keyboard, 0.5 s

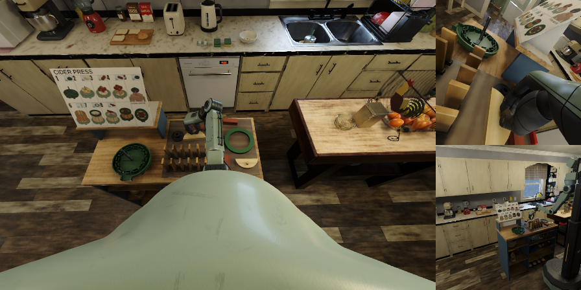R -144 808 559, 0 100 1, -96 0 29, 6, tips 19 43 149, 31 68 151, 8 67 150, -13 50 70. Base. Camera 1743, 0 87 50, 100 0 0

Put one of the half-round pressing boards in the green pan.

> a74 r76 s43 e1 x6 ring 0 2 -1
